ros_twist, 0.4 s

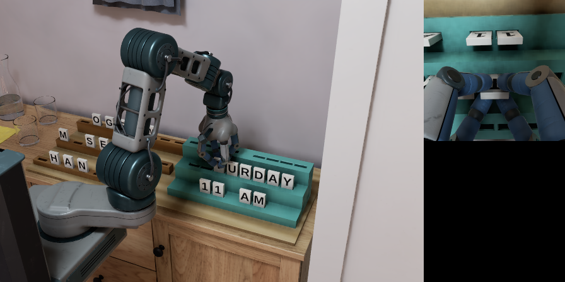R 468 -224 125, 8 0 -100, 72 69 5, 14, tips 0 -17 157, 18 0 157, 0 16 157, -17 0 157. Base. Camera -654 -722 917, 78 36 -51, 42 -91 -1

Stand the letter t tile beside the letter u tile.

twist: {linear: {x: 0.000, y: 0.000, z: 0.000}, angular: {x: 0.00, y: 0.00, z: 0.00}}
gripper: {position: 0.022}
thumb: {thumb_x: 0.000, thumb_y: -0.024, thumb_z: 0.006}
index: {index_x: 0.029, index_y: 0.003, index_z: 0.011}
middle: {middle_x: 0.000, middle_y: 0.029, middle_z: 0.011}
ring: {ring_x: -0.032, ring_y: 0.003, ring_z: 0.011}
cmd_vel: {linear: {x: 0.000, y: 0.000}, angular: {z: 0.000}}
